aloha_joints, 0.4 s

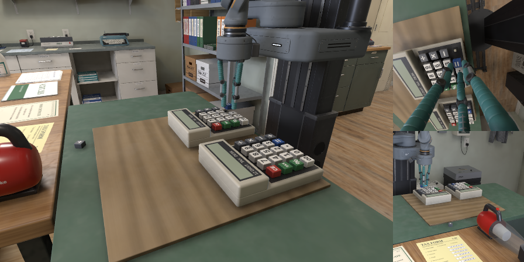R joints 72 -123 38 138 0 5 -71, 267 52 81, 0 0 -100, -86 -51 0, 27. Torso joints 883. Camera 663 676 328, -37 -83 -43, -91 41 0
[1.251, -2.154, 0.659, 2.409, -0.002, 0.085, -1.246, 0.21, 0.883]

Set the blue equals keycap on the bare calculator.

[1.330, -2.205, 0.717, 2.365, 0.007, 0.061, -1.280, 0.29, 0.884]
